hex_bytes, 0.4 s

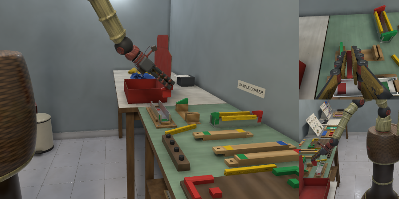R 96 217 1053, 76 63 14, 18 0 -98, 11. Base. Camera 374, 0 27 96, 100 -1 0

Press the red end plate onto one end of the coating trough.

6275A6727800800800FFF800800800
